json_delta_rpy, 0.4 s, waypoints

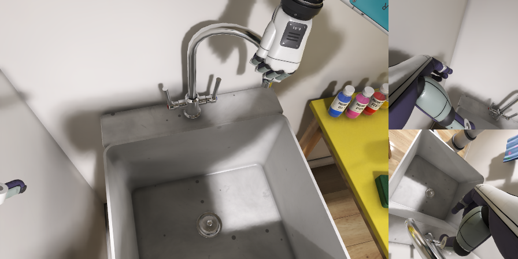R 372 -547 649, 41 -29 -87, -37 82 -45, 25, tips 15 17 122, 15 78 123, 6 36 87, -9 31 79, -18 32 70. L 559 -101 782, -7 -77 -63, -100 7 3, 93, tips 15 10 122, 21 -103 119, 4 -105 123, -13 -106 119, -28 -102 98. Camera 265 -99 1117, 27 -44 -86, -84 -54 0

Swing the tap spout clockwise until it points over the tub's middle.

{"right": {"position": {"x": 37.4, "y": -33.9, "z": 23.9}, "rotation": {"roll": 6.2, "pitch": -2.0, "yaw": -12.9}, "thumb": {"thumb_x": -0.1, "thumb_y": 0.1, "thumb_z": 0.0}, "index": {"index_x": -0.1, "index_y": 0.1, "index_z": 0.0}, "middle": {"middle_x": -0.1, "middle_y": 0.1, "middle_z": 0.1}, "ring": {"ring_x": -0.1, "ring_y": -0.4, "ring_z": -1.1}, "little": {"little_x": 0.3, "little_y": 0.3, "little_z": 0.6}}, "left": {"position": {"x": 0.2, "y": 0.1, "z": -0.1}}}
